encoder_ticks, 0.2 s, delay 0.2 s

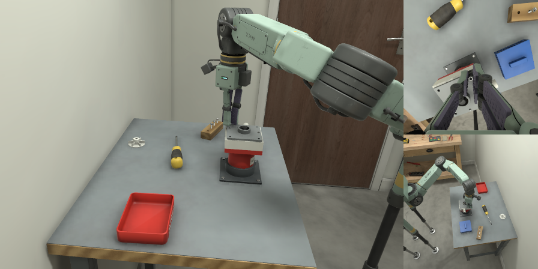R joints -33 111 78 105 66 95 -40, 644 -183 139, -1 1 -100, -58 -82 0, 7. Torso joints 584. Base. Camera 804 616 473, -10 -90 -43, -99 9 4
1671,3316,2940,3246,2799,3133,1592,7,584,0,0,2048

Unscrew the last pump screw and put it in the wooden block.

1658,3321,2938,3250,2797,3127,975,6,583,0,0,2048
